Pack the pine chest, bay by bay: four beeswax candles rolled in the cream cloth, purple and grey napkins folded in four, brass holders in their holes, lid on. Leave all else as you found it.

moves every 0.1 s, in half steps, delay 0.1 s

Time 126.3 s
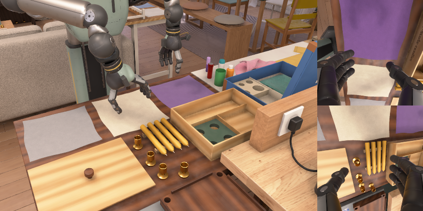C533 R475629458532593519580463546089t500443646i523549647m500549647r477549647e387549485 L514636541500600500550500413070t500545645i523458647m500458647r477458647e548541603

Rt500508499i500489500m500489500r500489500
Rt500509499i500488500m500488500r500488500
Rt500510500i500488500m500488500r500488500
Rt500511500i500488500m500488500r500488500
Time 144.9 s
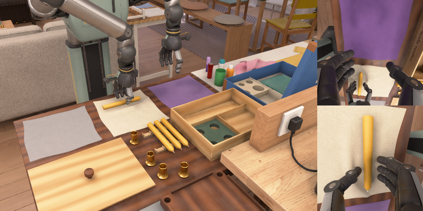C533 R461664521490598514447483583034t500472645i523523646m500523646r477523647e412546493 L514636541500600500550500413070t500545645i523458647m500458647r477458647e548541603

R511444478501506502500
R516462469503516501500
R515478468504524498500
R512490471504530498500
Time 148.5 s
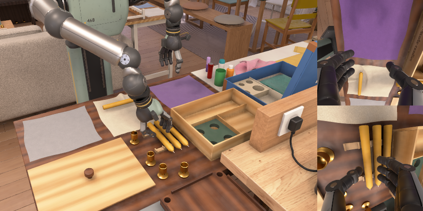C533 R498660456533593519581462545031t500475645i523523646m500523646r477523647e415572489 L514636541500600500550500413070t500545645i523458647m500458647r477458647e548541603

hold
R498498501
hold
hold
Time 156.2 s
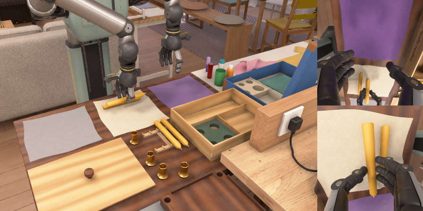C533 R465659509490598515449482584015t500486645i523519646m500519647r477520646e409544493 L514636541500600500550500413070t500545645i523458647m500458647r477458647e548541603

R496518506
R496512505
R496506502499500498500
hold
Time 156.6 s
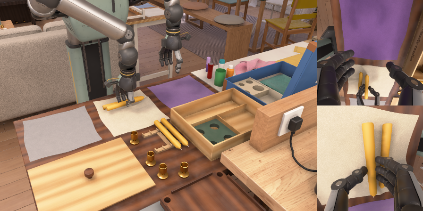C533 R464664510490598515449482584015t500486645i523519646m500519647r477520646e410547492 L514636541500600500550500413070t500545645i523458647m500458647r477458647e548541603

R499500503
hold
Rt500507497m500492497r500497499
hold
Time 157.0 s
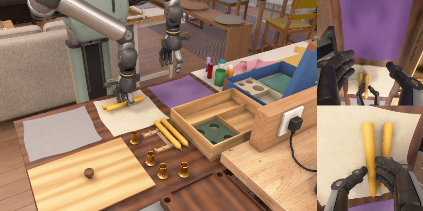C533 R464665511491598515449483584015t500486645i523519646m500519647r477520646e410548492 L514636541500600500550500413070t500545645i523458647m500458647r477458647e548541603

hold
hold
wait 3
R498500501
R498502501
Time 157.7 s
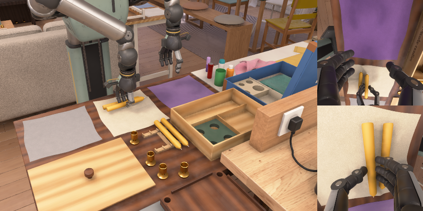C533 R464664511491598515449483584015t500486645i523519646m500518646r477519646e410548492 L514636541500600500550500413070t500545645i523458647m500458647r477458647e548541603

R499506503500496500500
R497510504500494500500
R497510504500494500500e501520493
R497510504e500524491
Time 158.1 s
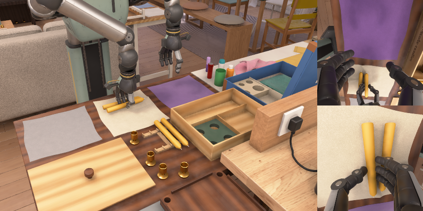C533 R464666511490598514447483583015t500486645i523519646m500518646r477519646e411549492 L514636541500600500550500413070t500545645i523458647m500458647r477458647e548541603

R496508502500498500500
hold
R498500501499498498500t500508497m500495499
hold
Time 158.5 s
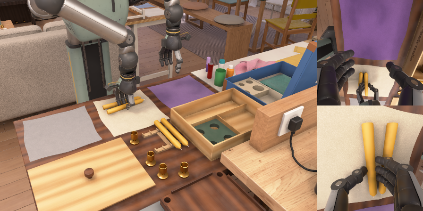C533 R464668511490598514445482582015t500486645i523519646m500518646r477519646e411552491 L514636541500600500550500413070t500545645i523458647m500458647r477458647e548541603

R498498501500500500500
hold
hold
hold
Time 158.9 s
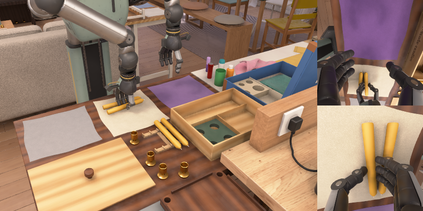C533 R464668511490598514445483582016t500486645i523519646m500519647r477519646e411552491 L514636541500600500550500413070t500545645i523458647m500458647r477458647e548541603

hold
Rt500506498m500496499r500498499
R498496501t500502500i500499500m500499500r500499500
R498494501t500499500i500501500m500501500r500501500
R498494501
Rt500499500i500502500m500501500r500501500
Rt500496500i500503500m500502500r500503500
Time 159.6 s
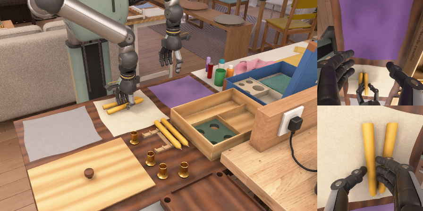C533 R464667511490598514445483582017t500485645i523520646m500520647r477520646e411551491 L514636541500600500550500413070t500545645i523458647m500458647r477458647e548541603

Rt500493500i500503500m500503500r500504500
Rm500501500r500502500
Rt500496500i500499500m500499500r500499500
R496494502t500495500i500502500m500501500r500502500
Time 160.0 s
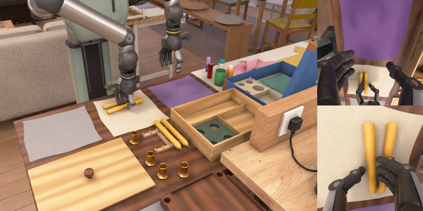C533 R464667511490598514445483582024t500480645i523523646m500522647r477523646e411551491 L514636541500600500550500413070t500545645i523458647m500458647r477458647e548541603

R498490501i500501500r500501500
R500476500i500501500r500501500
R499460498t500499500
R503442492r500499500
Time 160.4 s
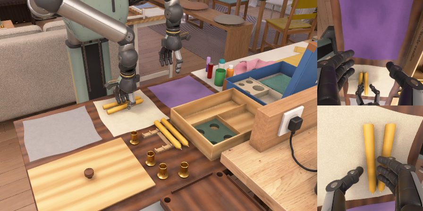C533 R464665511490598514445483582029t500476645i523524646m500522647r477524646e410550491 L514636541500600500550500413070t500545645i523458647m500458647r477458647e548541603

R507434487
R512446480500508500500
R514466475503520501500
R517482476504528500500
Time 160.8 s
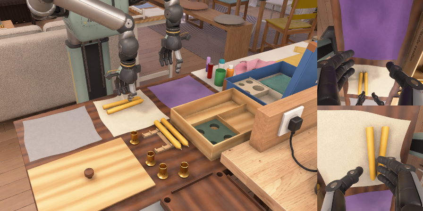C533 R465653508491599515447483583030t500475645i523524646m500523647r477523646e407543492 L514636541500600500550500413070t500545645i523458647m500458647r477458647e548541603

R515490477504532498500
R515496477502532499500
R518496473502532499500
R519496470504532498500
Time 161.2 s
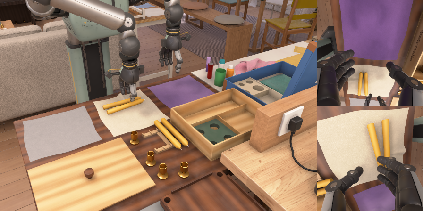C533 R470650503495598519467481592030t500475645i523524646m500523647r477523646e405545491 L514636541500600500550500413070t500545645i523458647m500458647r477458647e548541603

R521496467504534498500
R521496467504532498500e505514497
R522496469504534498500e506512499
R520496469502532499500
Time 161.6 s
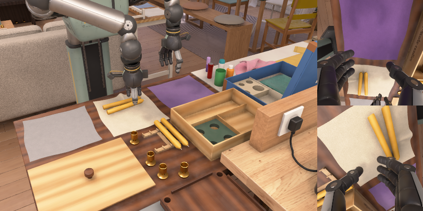C533 R474650495501597522491478597030t500475645i523524646m500523647r477523646e405548489 L514636541500600500550500413070t500545645i523458647m500458647r477458647e548541603

R521496467502532499500
R522496469504534498500
R522496469504534498500
R521496467504534498500
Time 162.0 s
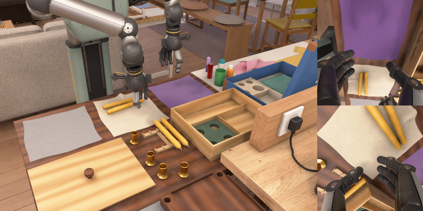C533 R480649488507597524515476596030t500475645i523524646m500523647r477523646e405551489 L514636541500600500550500413070t500545645i523458647m500458647r477458647e548541603

R522496469502532499500
R520496469502532499500
R520496469504534498500
R520496469504532498500
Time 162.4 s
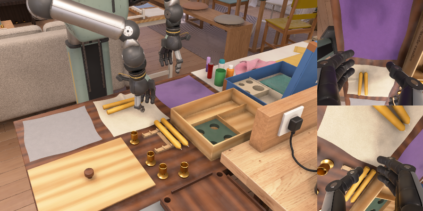C533 R484649482512596524535473590030t500475645i523524646m500523647r477523646e406555488 L514636541500600500550500413070t500545645i523458647m500458647r477458647e548541603

R520496469502532499500
R522496469502534499500
R522496469504534498500
R520498472503532496500
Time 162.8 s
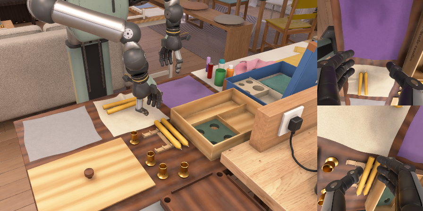C533 R490648474519596522559471575030t500475645i523524646m500523647r477523646e408559488 L514636541500600500550500413070t500545645i523458647m500458647r477458647e548541603

R518498473501532497500
R515498477502532499500
R515500481504532498500
R520510477502526499500
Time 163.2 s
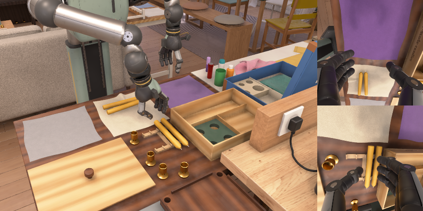C533 R495648468525595518575469558030t500475645i523524646m500523647r477523646e410562488 L514636541500600500550500413070t500545645i523458647m500458647r477458647e548541603

R522520473502518499500
R525532478
R523542484
R517536489
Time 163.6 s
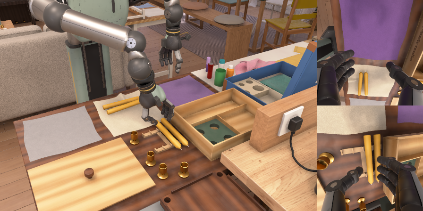C533 R500653462528595516583467546030t500475645i523524646m500523647r477523646e416567490 L514636541500600500550500413070t500545645i523458647m500458647r477458647e548541603

R510530493
R505520497
R503514501
R500506500
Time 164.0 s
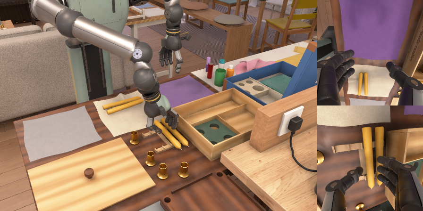C533 R503660460528595516583467546030t500475645i523524646m500523647r477523646e423573494 L514636541500600500550500413070t500545645i523458647m500458647r477458647e548541603

R499504503
R496500502500502500500
R496498502
hold
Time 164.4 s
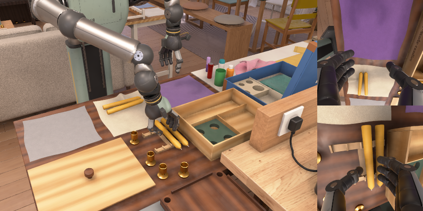C533 R504661460528595516583467546030t500475645i523524646m500523647r477523646e424574495 L514636541500600500550500413070t500545645i523458647m500458647r477458647e548541603

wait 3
R495498503
R494498505
hold
R496498502
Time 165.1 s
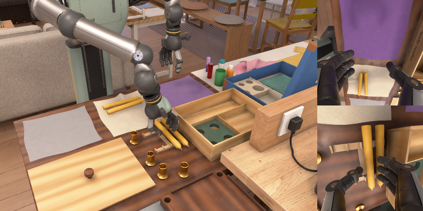C533 R504661460528595516583467545030t500475645i523524646m500523647r477523646e424574494 L514636541500600500550500413070t500545645i523458647m500458647r477458647e548541603

hold
hold
R496500505
R496502505
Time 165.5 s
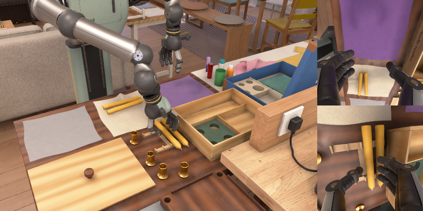C533 R504661460528595516583467545030t500475645i523524646m500523647r477523646e424574494 L514636541500600500550500413070t500545645i523458647m500458647r477458647e548541603

R496506502
R498510501498498501500
R499516503
R498518505
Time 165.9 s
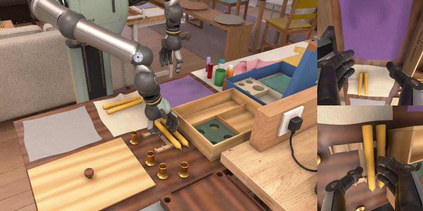C533 R504663460528595516583468546030t500475645i523524646m500523647r477523646e425575495 L514636541500600500550500413070t500545645i523458647m500458647r477458647e548541603

R497516504498500501500
R499512503
R497508504
R497504504
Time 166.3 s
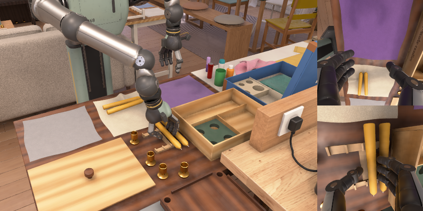C533 R504667460527595515583469546030t500475645i523524646m500523647r477523646e426577496 L514636541500600500550500413070t500545645i523458647m500458647r477458647e548541603

hold
hold
R495498503
hold
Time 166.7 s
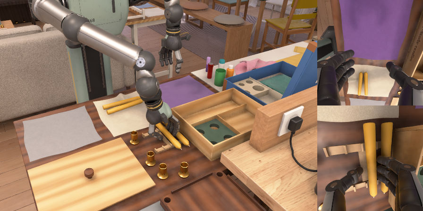C533 R504667460527595515583469547030t500475645i523524646m500523647r477523646e426578496 L514636541500600500550500413070t500545645i523458647m500458647r477458647e548541603

hold
hold
Rt500502500i500499500m500497500r500499500
Rt500505500i500495500m500494500r500496500
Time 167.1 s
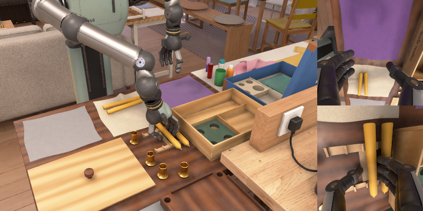C533 R504667460527595515583469546030t500475645i523524646m500523647r477523646e426578496 L514636541500600500550500413070t500545645i523458647m500458647r477458647e548541603

Rt500505500
Rt500505500i500495500m500499500r500496500
Rt500505500i500495500r500496500
Rt500505500i500495500r500496500
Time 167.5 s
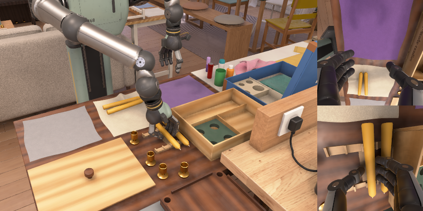C533 R504667460527595515583469546021t500480645i523519646m500519647r477519646e426578496 L514636541500600500550500413070t500545645i523458647m500458647r477458647e548541603

Rt500500499i500501500r500496500
Rt500504498i500499499m500497499r500499499
Rt500507497i500497499m500495499r500498499
Rt500510496i500495498m500494498r500497498
Rt500510497r500496499
hold
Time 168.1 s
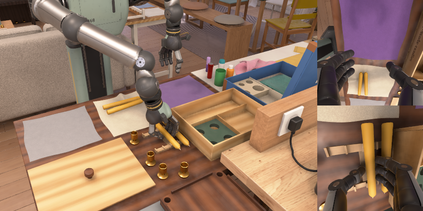C533 R504667460527595515583469546020t500481645i523518647m500518647r477518646e426578496 L514636541500600500550500413070t500545645i523458647m500458647r477458647e548541603

Ri500496499m500496499
hold
hold
hold
hold
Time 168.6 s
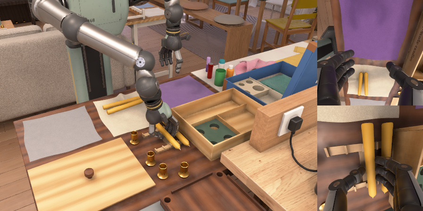C533 R504667460527595515583469546019t500481645i523518646m500518647r477518646e426578496 L514636541500600500550500413070t500545645i523458647m500458647r477458647e548541603

hold
hold
hold
hold
hold
hold
hold
hold
hold
hold
hold
hold
hold
hold
hold
hold
hold
hold
hold
hold
hold
hold
hold
hold
hold
hold
hold
Rt500510496
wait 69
Ri500496499
hold
hold
hold
hold
hold
hold
hold
hold
hold
hold
hold
hold
hold
hold
hold
hold
hold
hold
hold
hold
hold
hold
hold
R496498502500500500500
R496498502499500503500
R497498504498500505500e522498516
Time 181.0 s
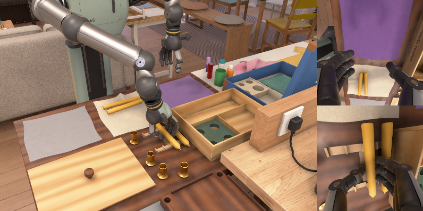C533 R504667460527595515583469546019t500481645i523518646m500518647r477518646e427578496 L514636541500600500550500413070t500545645i523458647m500458647r477458647e548541603

R497498504496500506500t500509497i500495499e520496517
R496496505496500506500m500495499e522502518
R496496502496500506500
hold
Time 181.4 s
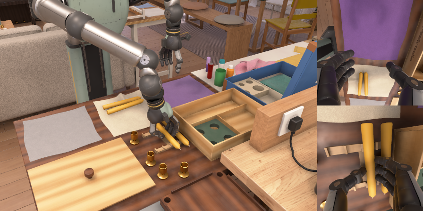C533 R504667460523597513584474547016t500484644i523518647m500517647r477517646e430577499 L514636541500600500550500413070t500545645i523458647m500458647r477458647e548541603

R496498505497500504500
R495496503
R495496503
hold
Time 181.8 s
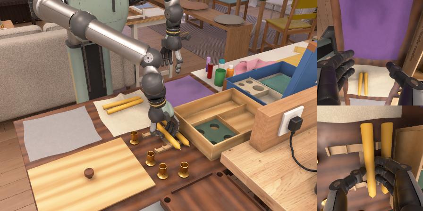C533 R504667460520597511585477548016t500483644i523517647m500517647r477517646e432577501 L514636541500600500550500413070t500545645i523458647m500458647r477458647e548540603

hold
hold
R495494503
R495488503
R496474505
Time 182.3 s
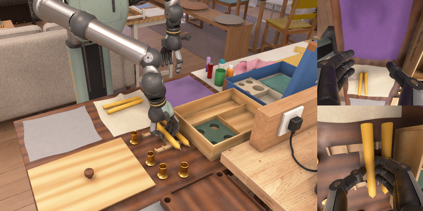C533 R504667460520597511585477548016t500483644i523517647m500517647r477517646e432577501 L514636541500600500550500413070t500545645i523458647m500458647r477458647e548540603

R494458505
R491438509
R488426511
R480438519500492500500
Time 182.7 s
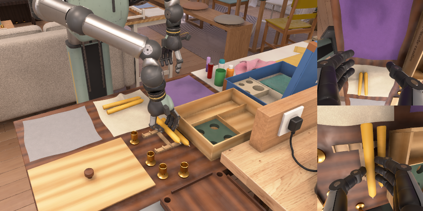C533 R504660460520597511585477548016t500483644i523517647m500517647r477517646e430570499 L514636541500600500550500413070t500545645i523458647m500458647r477458647e548540603

R473458527500484500500
R475474526500476500500
R480486522500470500500
R481494521500466500500
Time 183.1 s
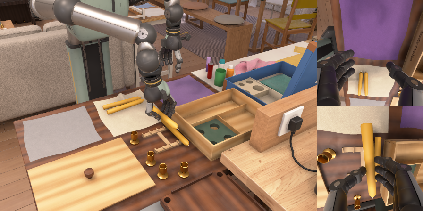C533 R500648465519597513579477557016t500483644i523517647m500517647r477517646e422562495 L514636541500600500550500413070t500545645i523458647m500458647r477458647e548541603

R478496523498466501500
R473498527499466503500
R472496530500466500500
R472498530500468500500
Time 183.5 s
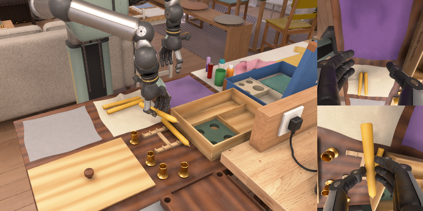C533 R496647470515598516562478575016t500483644i523517647m500517647r477517646e420558494 L514636541500600500550500413070t500545645i523458647m500458647r477458647e548541603

R472498530498468501500
R473498531498466501500
R472498530498466501500
R472498530498466501500
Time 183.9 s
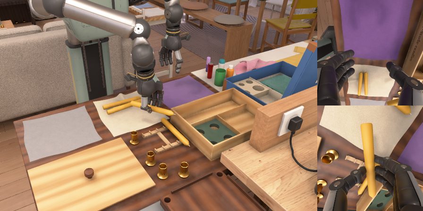C533 R491647476510598518541479589016t500483644i523517647m500517647r477517646e415554492 L514636541500600500550500413070t500545645i523458647m500458647r477458647e548541603

R474498529500466500500e498480505
R472498530501466502500
R472498530498466501500
R475498531498468501500
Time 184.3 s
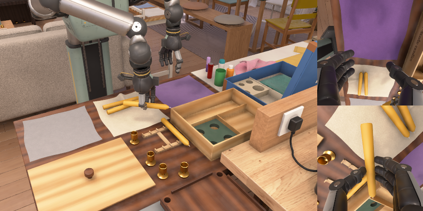C533 R486647481506598519520480596016t500483644i523517647m500517647r477517646e413550493 L514636541500600500550500413070t500545645i523458647m500458647r477458647e548541603

R474498529500468500500
R472498530500466500500
R474498529498466501500
R476498528498466501500
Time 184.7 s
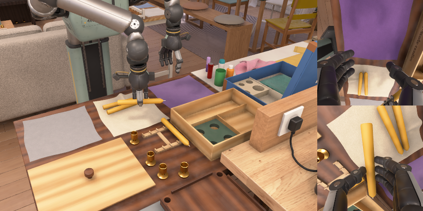C533 R480647488500598519495481598016t500483644i523517647m500517647r477517646e411546493 L514636541500600500550500413070t500545645i523458647m500458647r477458647e548541603

R478500527498466501500
R479502524498468501500
R481502521501468502500
R483504520500466500500
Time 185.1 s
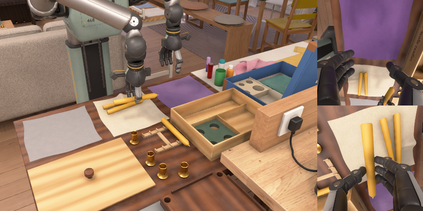C533 R475648494495598517468482593016t500483644i523517647m500517647r477517646e411543494 L514636541500600500550500413070t500545645i523458647m500458647r477458647e548541603

R483508520498470501500
R475526531498482501500
R472544537e495516491
R477550530
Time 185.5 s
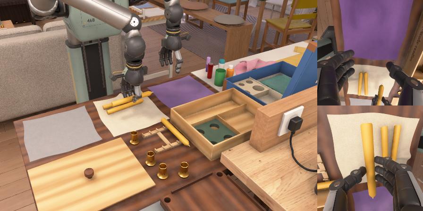C533 R471651499491598515449483584016t500483644i523517647m500517647r477517646e411542495 L514636541500600500550500413070t500545645i523458647m500458647r477458647e548541603

R487546518e502536486
R492536511e501540484
R495526507e500532487
R495518507
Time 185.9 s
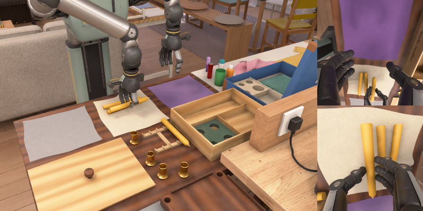C533 R468660503491598515449483584016t500483644i523517647m500517647r477517646e411548492 L514636541500600500550500413070t500545645i523458647m500458647r477458647e548541603

R496512506
R497506504
R496502502t500506498i500495498m500495498
hold
